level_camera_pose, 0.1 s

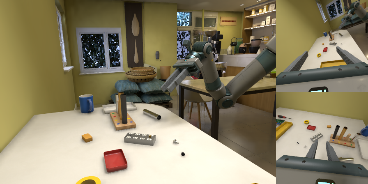R 117 139 720, -69 60 -40, -44 8 89, 36. L 176 45 165, -58 24 78, 80 31 51, 128. Camera 313, -1 20 98, 100 4 0
R529535430431560460456508589036 L544511291442524578580531551128

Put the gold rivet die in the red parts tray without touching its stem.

R523541415436570470462506593036
